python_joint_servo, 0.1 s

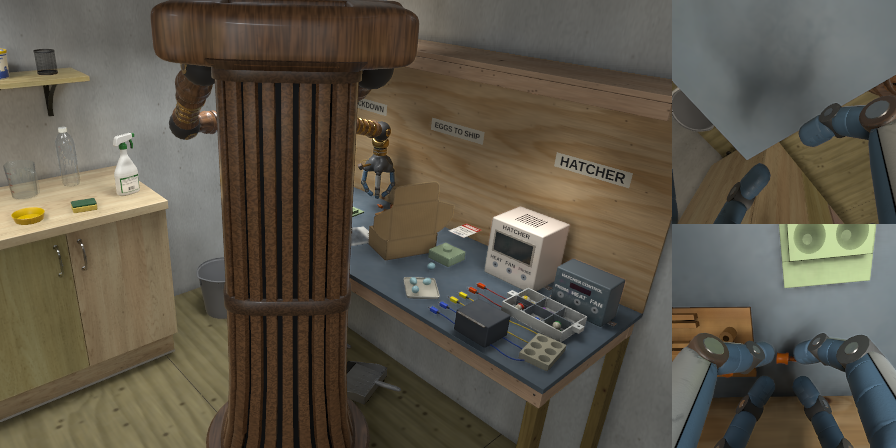R joints -21 59 92 60 -63 -73 -34, 763 -385 920, 0 0 -100, 99 -17 0, 34, tips 0 -27 179, 27 0 179, 0 27 179, -27 0 178. L joints 28 52 -78 79 51 -92 95, 729 89 1019, 0 -1 -100, -67 -74 1, 46, tips 0 32 163, 144 0 159, 0 -33 163, -146 0 157. Torso joints 602. Base. Camera -1605 -21 1858, 91 -7 -42, -6 -100 3
right.servo_j([-0.371, 1.022, 1.612, 1.051, -1.101, -1.272, -0.595])
right.gripper.move(0.034)
right.move_thumb(0.000, -0.027, 0.179)
right.move_index(0.027, 0.000, 0.179)
right.move_middle(0.000, 0.027, 0.179)
right.move_ring(-0.027, 0.000, 0.178)
left.servo_j([0.482, 0.914, -1.367, 1.387, 0.890, -1.610, 1.657])
left.gripper.move(0.046)
left.move_thumb(0.000, 0.032, 0.163)
left.move_index(0.144, 0.000, 0.159)
left.move_middle(0.000, -0.033, 0.163)
left.move_ring(-0.146, 0.000, 0.157)
torso.move(0.602)
base.move(0.000, 0.000, 0.000)

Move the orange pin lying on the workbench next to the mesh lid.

right.servo_j([-0.350, 1.020, 1.605, 1.022, -1.102, -1.262, -0.587])
right.gripper.move(0.035)
right.move_thumb(0.000, -0.027, 0.178)
right.move_middle(0.000, 0.028, 0.179)
right.move_ring(-0.028, 0.000, 0.179)
left.move_thumb(0.000, 0.033, 0.163)
left.move_index(0.147, 0.000, 0.156)
left.move_ring(-0.146, 0.000, 0.158)
